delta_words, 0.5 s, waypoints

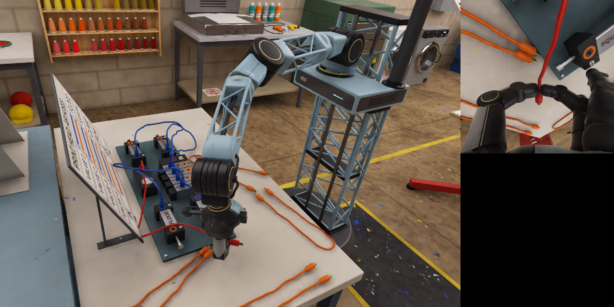R 48 699 625, 18 97 19, 20 -22 96, 1, tips 0 -9 157, 30 100 174, 0 15 159, -30 97 175. Base. Camera 746, 4 54 84, 100 -8 0

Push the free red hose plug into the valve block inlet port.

R left 45 up 89 near 58 tipnear 5 ccw 5 tipleft 9 close 1t500505497i500495502m500491496r500497501 B500500500
